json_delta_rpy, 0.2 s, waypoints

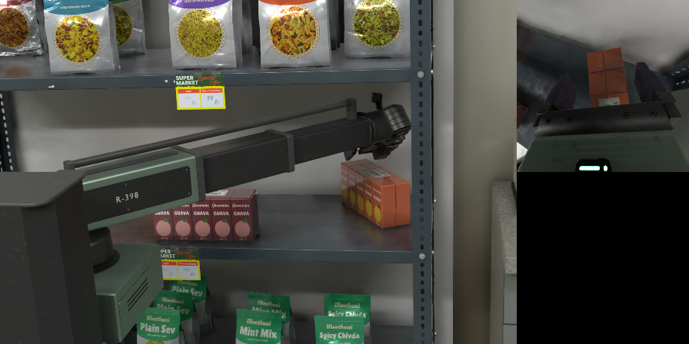R 790 -457 156, 72 43 -54, 51 -86 0, 94. Base. Camera -1289 -666 712, 94 22 -28, 21 -98 -6

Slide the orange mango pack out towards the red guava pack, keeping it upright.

{"arm": {"position": {"x": 0.8, "y": 0.7, "z": -7.5}, "rotation": {"roll": -1.6, "pitch": 2.5, "yaw": 0.0}}, "base": {"forward": 0.0, "left": 0.2, "turn_left": 0.0}}
